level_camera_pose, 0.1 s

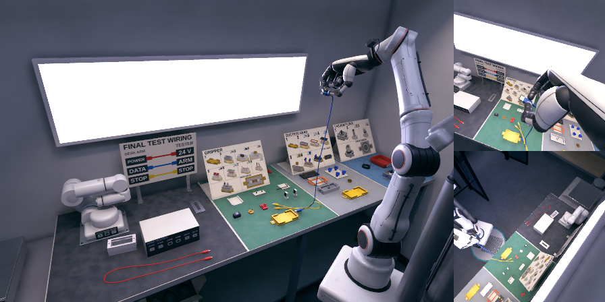R 416 229 1050, -42 91 -6, -42 -13 90, 0, tips 26 51 155, 26 80 157, 9 64 89, -15 62 79, -31 59 72. Base. Camera 921, 1 42 91, 100 -2 0
R604557513458591494458487590000t500500500i500500500m500500500r500500500l500500500 B500500500

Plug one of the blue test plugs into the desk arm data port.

R599556510456589493463488592000t502517491i503485492l501499501
